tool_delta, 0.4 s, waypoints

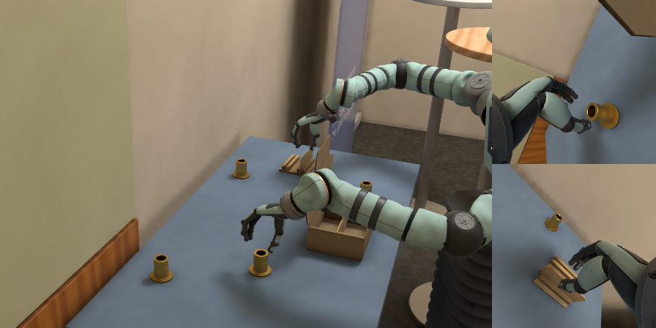R 203 741 1762, -1 100 0, -92 0 40, 30, tips 13 18 105, 18 61 105, 3 61 105. L 58 752 1224, -25 96 -12, 80 14 -58, 46, tips 13 -10 105, 18 -69 105, 4 -69 105. Base. Camera 832, 1 42 91, 100 -4 0

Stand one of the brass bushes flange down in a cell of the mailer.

R502499528500499500488t500507500i500496500m500493500 L508505525t500500500i500501500m500500500 B500500500
